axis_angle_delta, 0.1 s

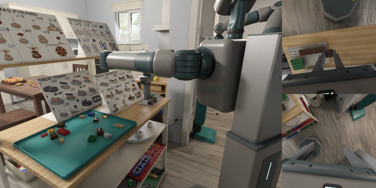R 460 -389 305, 0 0 -100, 0 -100 0, 128. L 586 149 76, 0 1 -100, -59 81 1, 31. Base. Camera -431 671 458, 87 -40 -30, -42 -91 -1

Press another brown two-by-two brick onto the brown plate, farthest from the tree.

right position: 0.0 0.0 0.0; rotation: 0.40 -0.91 0.07 0.1
left position: 1.5 -3.9 -0.6; rotation: -0.32 -0.27 0.91 1.3; gripper: 0.0
base: 0.0 0.0 0.0
